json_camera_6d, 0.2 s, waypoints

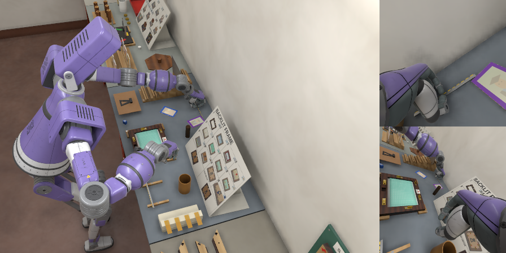R -101 140 1511, 0 62 78, 44 -70 56, 16, tips 15 32 125, 21 62 126, 4 62 125, -13 63 121. L 42 -111 2004, -8 69 72, -93 20 -30, 0, tips 18 -36 107, 19 -54 108, 6 -44 70, -10 -40 62. Base. Camera 1388, 4 -68 -73
{"right": {"position": [-0.101, 0.140, 1.511], "rotation": [-0.897, -0.348, 0.274, 0.443, -0.701, 0.559], "gripper": 0.016, "thumb": [0.015, 0.032, 0.125], "index": [0.021, 0.062, 0.126], "middle": [0.004, 0.062, 0.125], "ring": [-0.013, 0.063, 0.121]}, "left": {"position": [0.042, -0.111, 2.004], "rotation": [0.346, 0.701, -0.624, -0.935, 0.197, -0.296], "gripper": 0.000, "thumb": [0.018, -0.036, 0.107], "index": [0.019, -0.054, 0.108], "middle": [0.006, -0.044, 0.070], "ring": [-0.010, -0.040, 0.062]}, "base": [0.000, 0.000, 0.000]}

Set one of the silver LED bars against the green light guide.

{"right": {"position": [-0.101, 0.140, 1.511], "rotation": [-0.897, -0.348, 0.274, 0.443, -0.701, 0.559], "gripper": 0.016, "thumb": [0.015, 0.032, 0.125], "index": [0.021, 0.062, 0.126], "middle": [0.004, 0.062, 0.125], "ring": [-0.013, 0.062, 0.121]}, "left": {"position": [0.043, -0.122, 1.992], "rotation": [0.345, 0.701, -0.624, -0.935, 0.198, -0.295], "gripper": 0.000, "thumb": [0.018, -0.040, 0.105], "index": [0.020, -0.051, 0.106], "middle": [0.006, -0.044, 0.067], "ring": [-0.010, -0.041, 0.060]}, "base": [0.000, 0.000, 0.000]}
